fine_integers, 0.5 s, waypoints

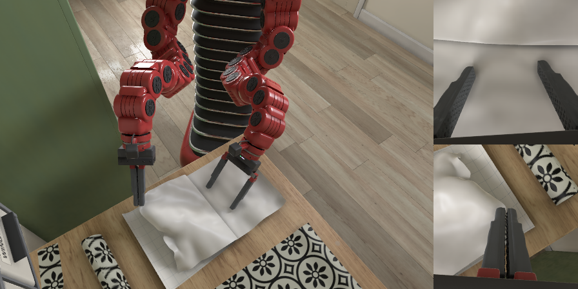R 760 -98 891, 63 10 -77, 20 -98 4, 2. L 669 95 816, 59 -38 -71, -54 -84 0, 80. Camera 1039 149 1595, -56 -11 -82, -19 98 0
76036,-9761,89145,-29082,-3220,-10593,155,66933,9505,81552,26117,-7679,10719,7999

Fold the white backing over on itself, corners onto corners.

76056,-9976,89271,-29028,-3222,-10644,0,66905,9483,80733,26120,-7671,10703,8000
